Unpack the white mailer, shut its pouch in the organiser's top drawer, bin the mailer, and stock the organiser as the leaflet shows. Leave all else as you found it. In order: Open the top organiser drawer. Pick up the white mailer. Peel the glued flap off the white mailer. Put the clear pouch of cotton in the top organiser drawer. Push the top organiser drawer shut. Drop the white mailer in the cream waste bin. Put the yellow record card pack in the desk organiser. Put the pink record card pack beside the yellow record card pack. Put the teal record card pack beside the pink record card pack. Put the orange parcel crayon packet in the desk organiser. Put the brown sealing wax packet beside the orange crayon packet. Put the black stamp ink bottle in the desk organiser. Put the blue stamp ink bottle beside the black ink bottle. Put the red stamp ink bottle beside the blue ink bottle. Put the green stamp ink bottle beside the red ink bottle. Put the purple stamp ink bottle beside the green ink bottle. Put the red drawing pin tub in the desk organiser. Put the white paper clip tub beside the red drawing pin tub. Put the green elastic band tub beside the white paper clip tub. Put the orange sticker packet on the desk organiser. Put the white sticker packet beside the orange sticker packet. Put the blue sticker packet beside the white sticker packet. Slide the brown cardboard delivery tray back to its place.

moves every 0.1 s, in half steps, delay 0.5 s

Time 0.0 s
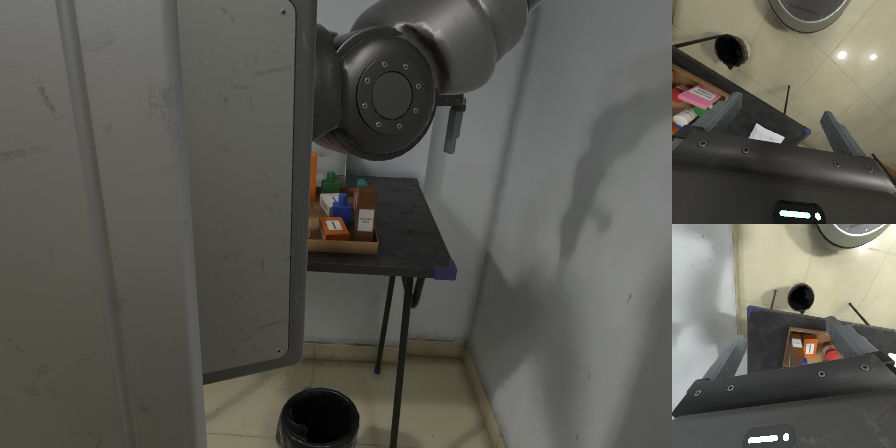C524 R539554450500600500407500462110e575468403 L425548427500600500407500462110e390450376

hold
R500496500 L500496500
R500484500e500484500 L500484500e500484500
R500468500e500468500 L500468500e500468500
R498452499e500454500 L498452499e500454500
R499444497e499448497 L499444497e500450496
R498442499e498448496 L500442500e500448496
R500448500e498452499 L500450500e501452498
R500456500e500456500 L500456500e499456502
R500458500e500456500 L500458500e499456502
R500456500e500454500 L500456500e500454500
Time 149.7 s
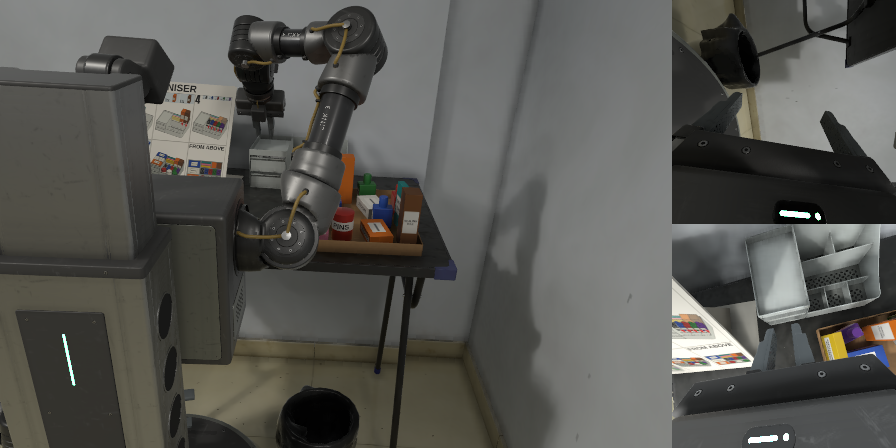C524 R459575558501582557600500497022e511514487 L438692439594509532519406471110e316676441

R500486500e500486500 L502488501e502488504
R500480500e500478500 L500478500e503478502
R500472500e500472500 L500474500e500472500
R500466500e500464500 L500466500e500464500
R500458500e502458501 L500460500e500458500
R500454500e500454500 L500452500e500454500
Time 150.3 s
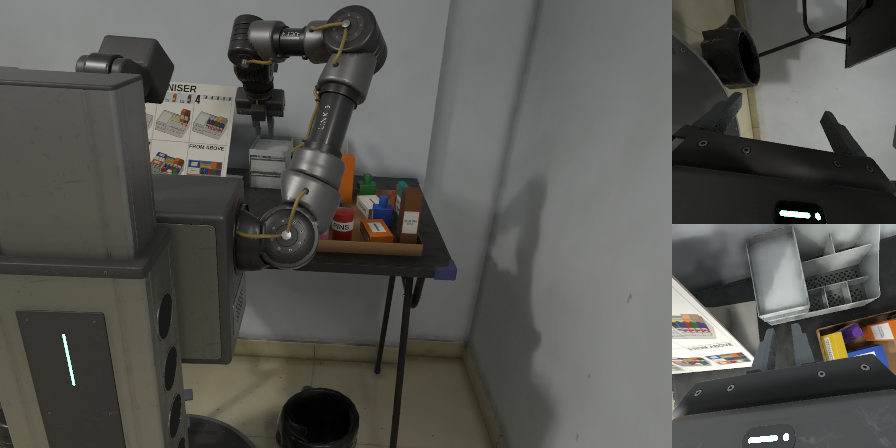C524 R459575558502582557600500497022e511514487 L438691439594509533519406471110e316676441

R500448500e499452497 L500446500e500454500
R500444500e499452494 L500444500e498454499
R501448498e499454497 L500450500e498454499
R500452500e500454500 L500452500e500456500
R500456500e502454501 L500454500e500454500
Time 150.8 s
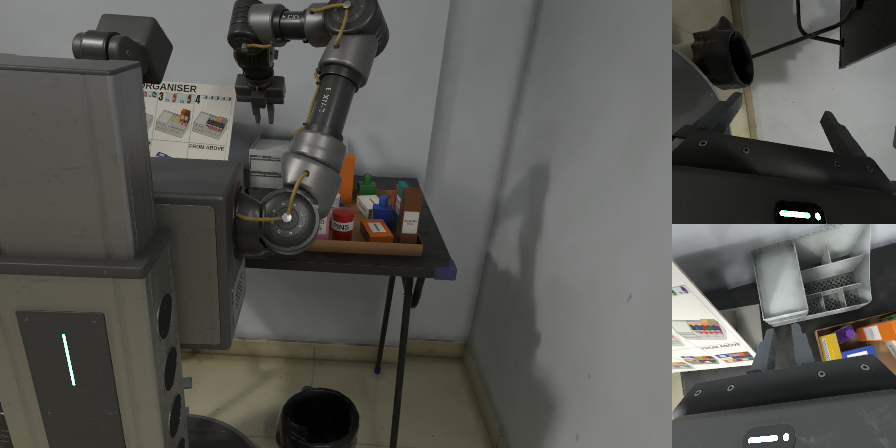C524 R459566558501582557600500497022e511506487 L438683439594509533519406471110e316669441

R500456500e500454500 L500454500e500454500
R498454499e500454500 L500456500e501454498
R500452500e500454500 L500454500e500454500
R500454500e502454501 L500454500e500454500
R500456500e502454501 L500454500e500454500
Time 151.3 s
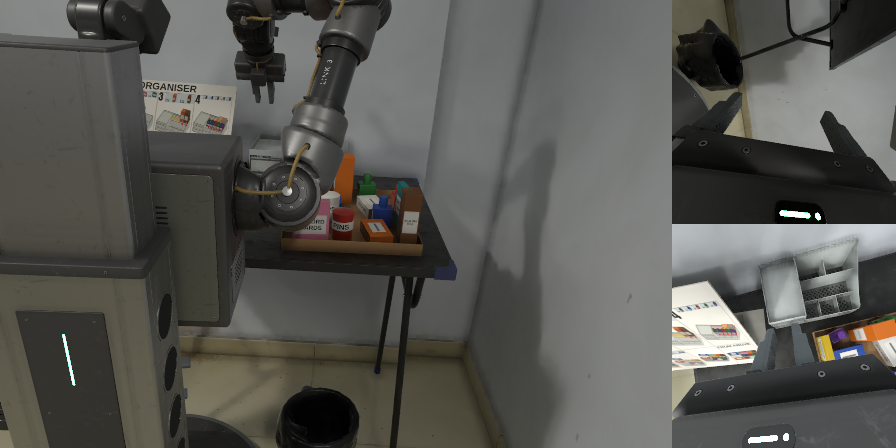C524 R459554558501582557600500497022e511495486 L438670439594509533519406471110e316658441

R500456500e502454501 L500456500e502454501
R500452500e500454500 L500452500e500454500
R500454500e500454500 L500454500e500454500
R500456500e500454500 L500456500e501454498
R500454500e500452500 L500454500e500454500
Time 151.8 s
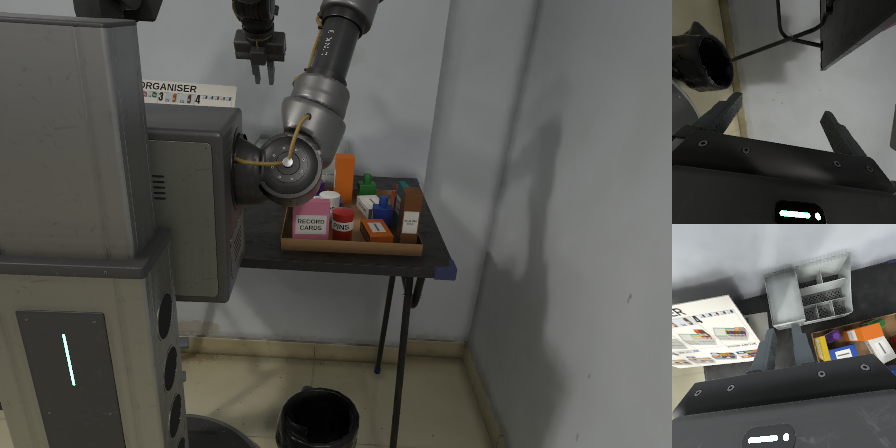C524 R459543558501582557600500497022e511484486 L438659439594509533519406471110e316646441

R500452500e500454500 L500452500e500454500
R500454500e500454500 L500454500e500456500
R500456500e500456500 L500456500e500456500
R500456500e500456500 L500456500e500456500
R500456500e500456500 L500456500e500456500
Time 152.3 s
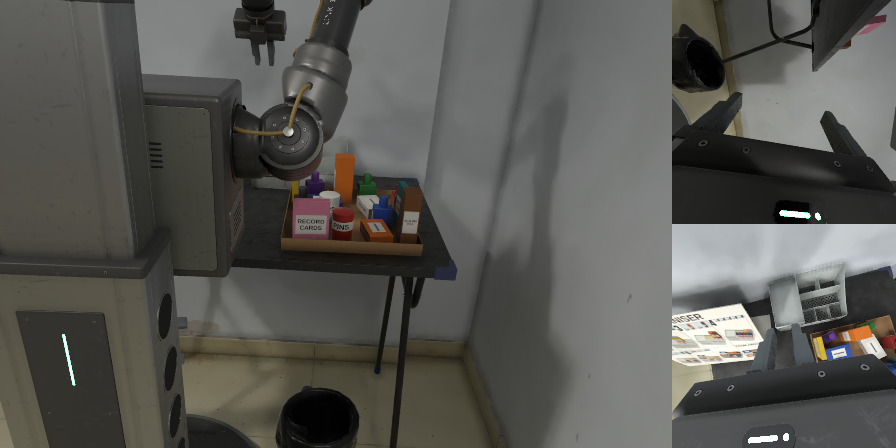C524 R459531558501582557600500497022e511472486 L438648439594509533519406471110e316635441

R500456500e502456501 L500456500e500456500
R500452500e501454498 L500452500e500454500
R500454500e500454500 L500454500e500456500
R500456500e500456500 L500456500e500456500
R500460500e502456501 L500460500e502456501
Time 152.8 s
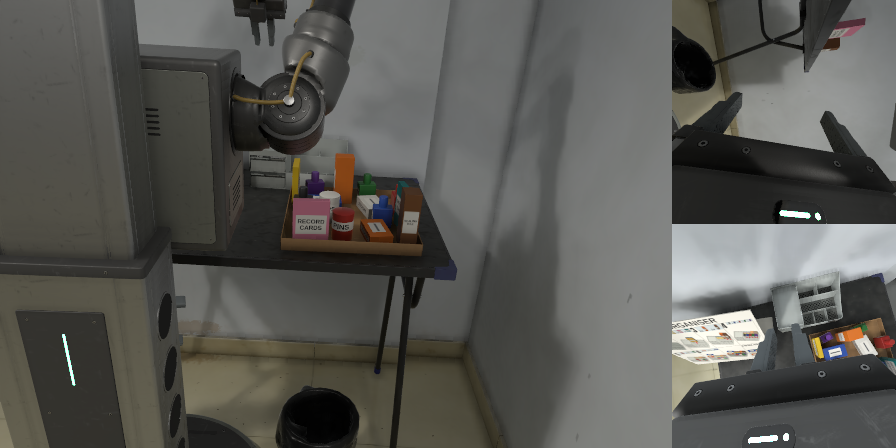C524 R459520558501582557600500497022e510461486 L438637439594509533519406471110e316624441

R500456500e502456501 L500456500e500456500
R500454500e501454498 L500454500e500456500
R498456499e500456500 L500456500e501456498
R499456497e500456500 L500458500e500456500
R500456500e502456501 L500456500e500456500
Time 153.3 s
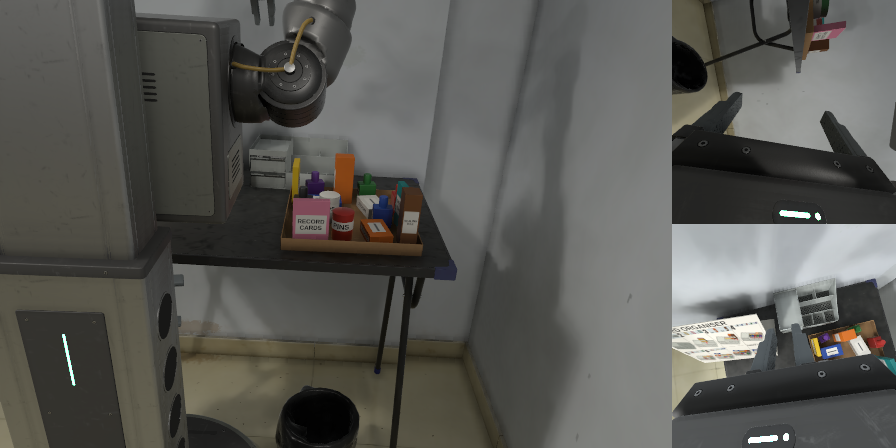C524 R459509558501582557600500497022e510450486 L438626439594509533519406471110e316613441

R502454501e501454498 L500454500e500456500
R500454500e500454500 L500452500e500456500
R500454500e500454500 L500454500e500456500
R498456499e502456501 L500456500e500456500
R500458500e502456501 L500458500e501456498
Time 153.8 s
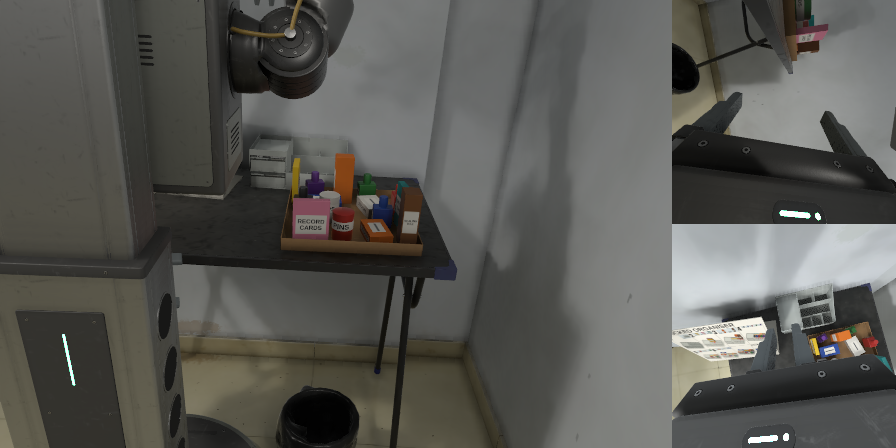C524 R459498558502582557600500497022e510439486 L438615439594509533519406471110e316602441

R500456500e500454500 L500454500e501456498
R500454500e500454500 L500454500e500454500
R500458500e502454501 L500458500e502454501
R500466500e502458504 L498466499e503454502
R500474500e502466504 L500474500e503464499
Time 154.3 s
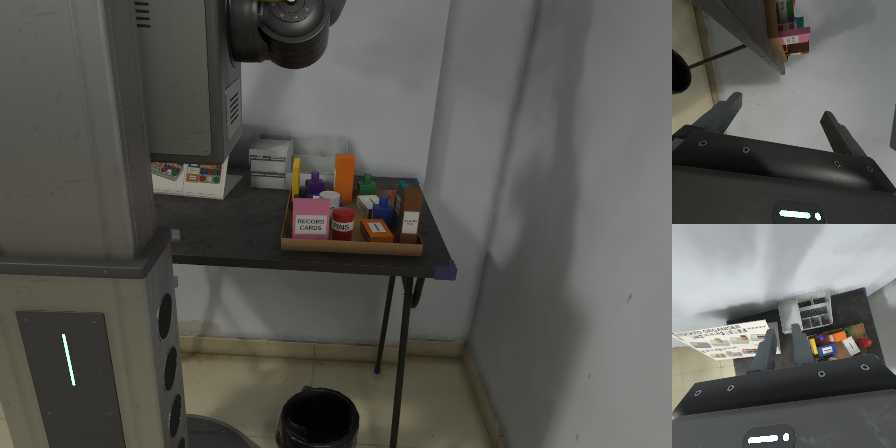C524 R459487558501582557600500497022e510428486 L438604439594509533519406471110e316591441

R500480500e502476501 L500480500e503476499
R500488500e501488498 L501488498e501488498
hold
L500498500
hold
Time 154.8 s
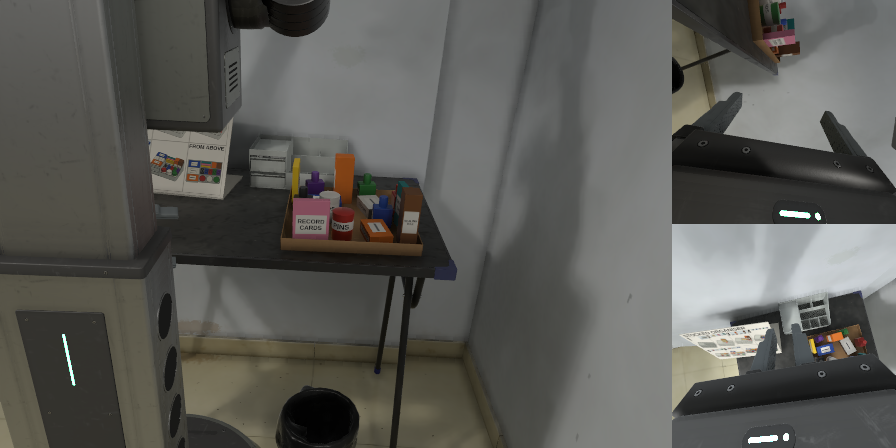C524 R459478558501582557600500497022e511417486 L437594439594509533519406471110e316580441

hold
hold
R508520495
R514542493498504503508
R520558491492520509500
R523562491485540516519
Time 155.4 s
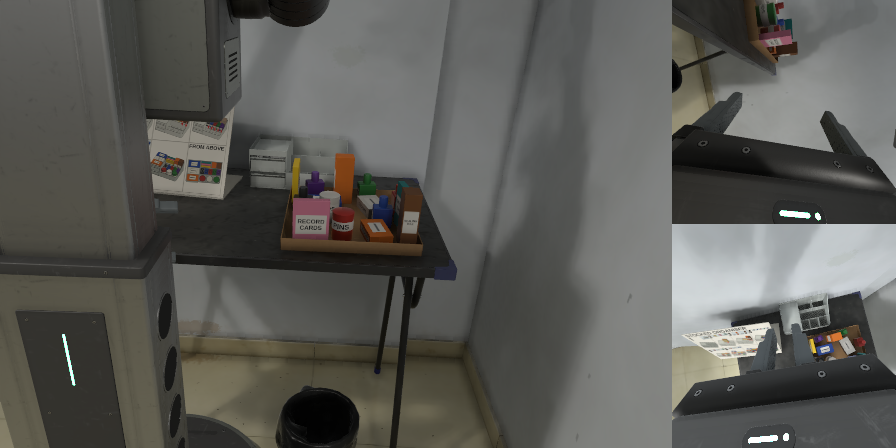C524 R459476558501582557600500497022e511414487 L438592439594509533519406471110e316577441

R523576486477554521500
R525594483475562524509
R532606480475564524500e516546546
R535612480475562524510e524552544
R536614478475562524500e534560543
R533612478477560525510e541570543
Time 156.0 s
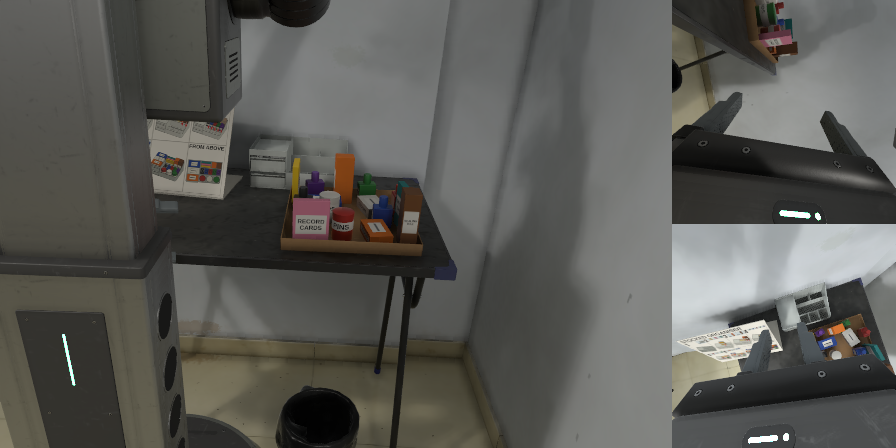C524 R463485556504585553599505485041e513418491 L438592439594509533519406471110e316577441

R531612477477562525500e548576540
R529610481477560525510e549578534
R527612480475560524500
R526610481475560524509
R523608484475560524500
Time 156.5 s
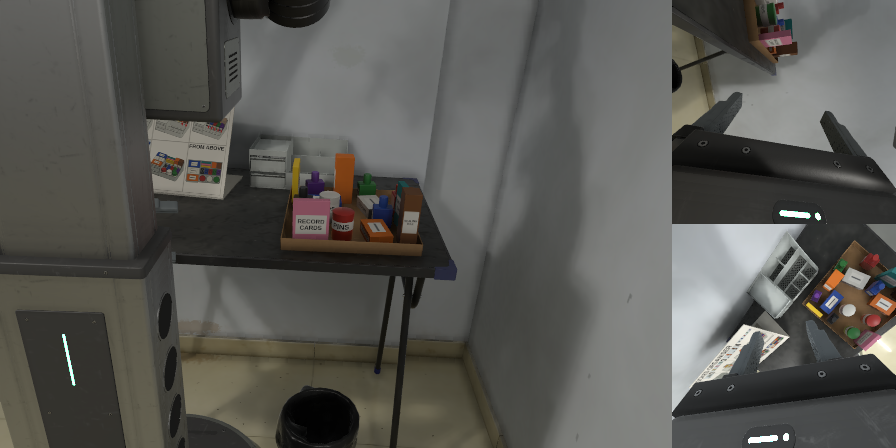C524 R470511552507595530575515436060e517429502 L438592439594509533519406471110e316577441

R519606486478556524500
R515606488485538516500e534580510
R513608491493518507500e517572514
R508612495499506502500e505570518
R504608498e500570519
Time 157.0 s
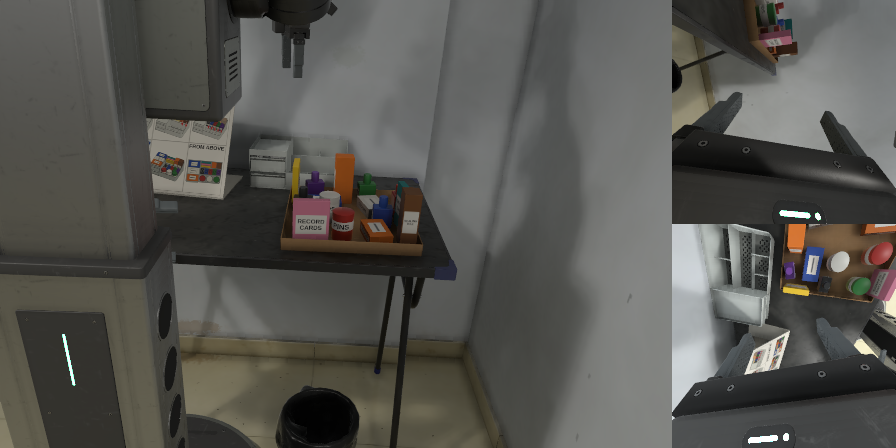C524 R477538547497600508530509405090e529449510 L438592439594509533519406471110e316576441

R501594498e494560517
R501572498
R501540498
R500514500
hold
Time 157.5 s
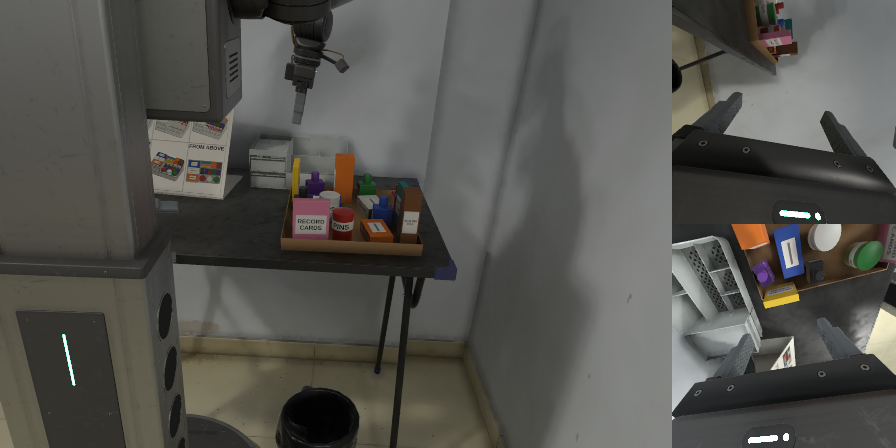C524 R481565544486599499501499400090e536470514 L438592439594509533519406471110e316577441

hold
hold
R502520501
R501540503
R501554503
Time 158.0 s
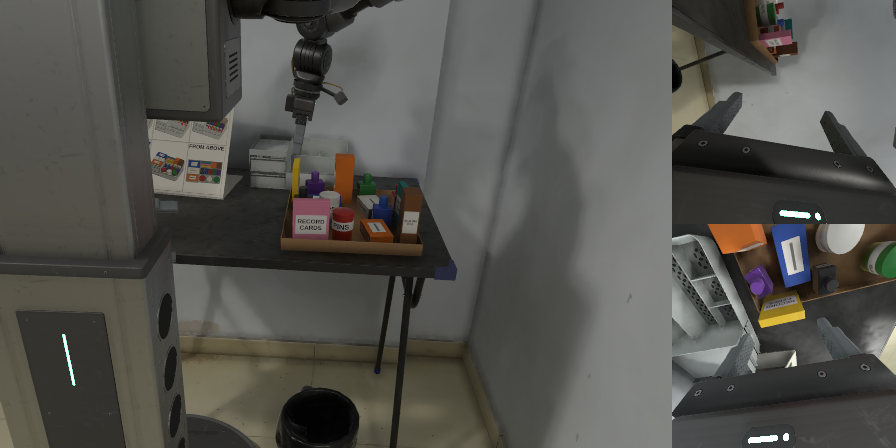C524 R481581544486599500501500400090e535480517 L438592439594509533519406471110e316577441

R501548503500498500497
R502532501
hold
R500500500502500501497
R498500499
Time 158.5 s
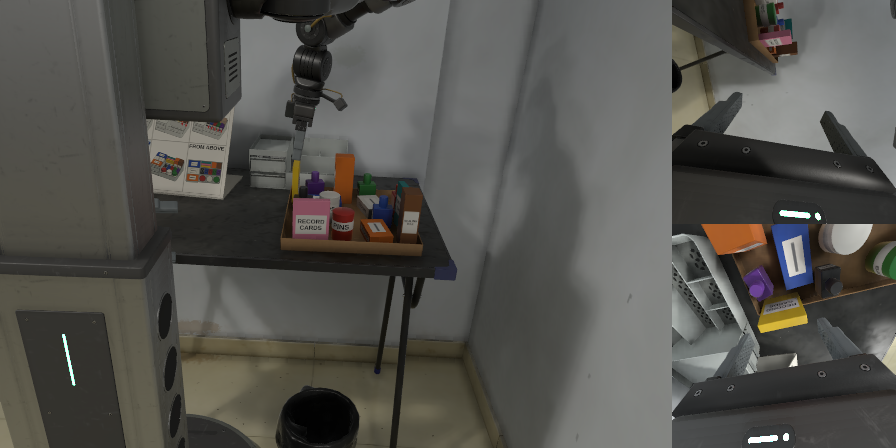C524 R481585545486599500501500400090e535482517 L438592439594509533519406471110e316577441

R500500500500500500497
hold
R500500500500500500497
hold
R500500500500500500497
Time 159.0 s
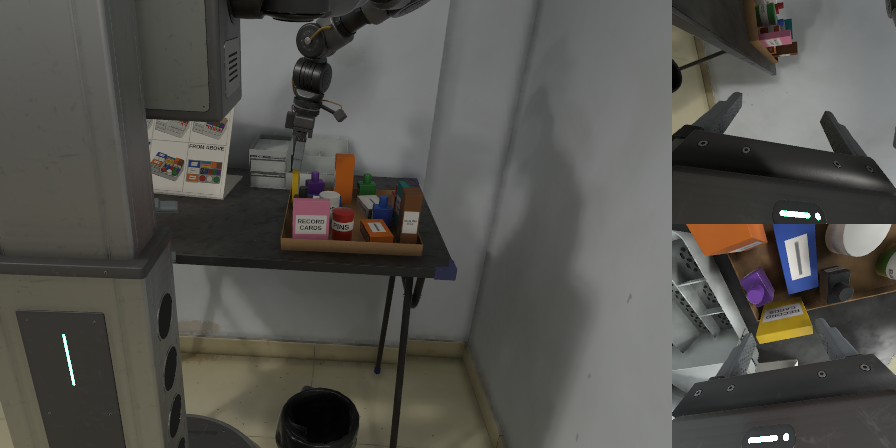C524 R481591545486599500502500400084e534487518 L438592439594509533519406471110e316577441

hold
R500498500500500500497
hold
hold
R500496500
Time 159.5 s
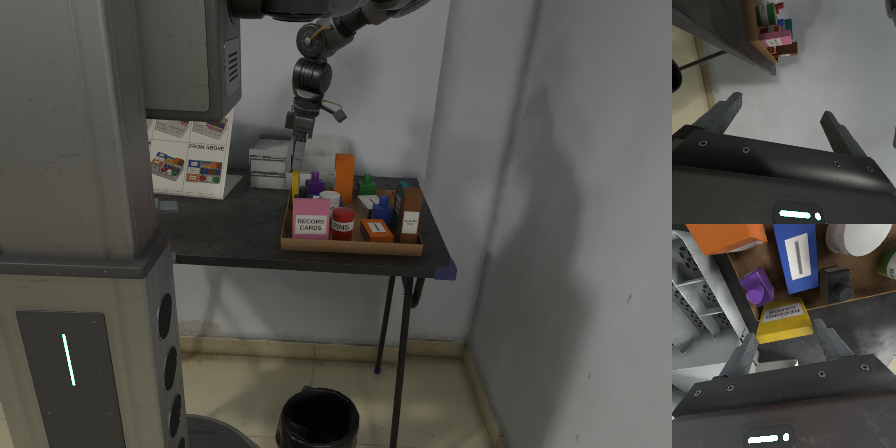C524 R481591545486599500502500400076e534487518 L438592439594509533519406471110e316577441

R500474500
R499446502e500460496
R500416507e507438490
R500400514500506500500e506432487
R502398527500524500500e504438486
R501408543500546500500
R503430569500560500500
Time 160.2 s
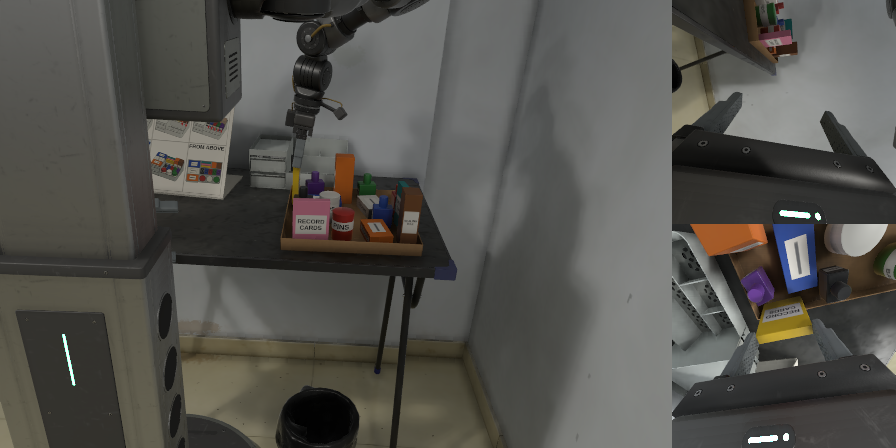C524 R481588545486599500502500400076e534486518 L438592439594509533519406471110e316577441

R503450588500564500500
R503472588500566500500
R502486578500566500500
R503494576500570500500
R505494581500574500500e449508527
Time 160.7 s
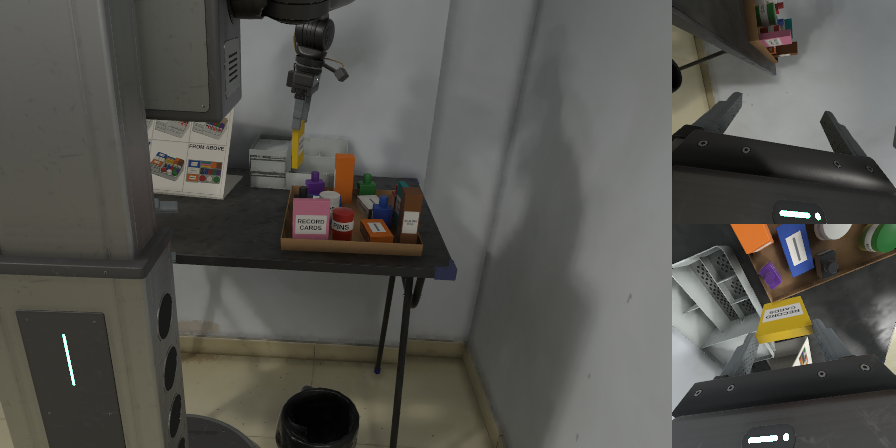C524 R482565552486599503481500402076e535472515 L438592439594509533519406471110e316577441

R505496589500578500500
R505498591501578498500
R504502586501576498500
R505502577501574498500
R503502562500566500500
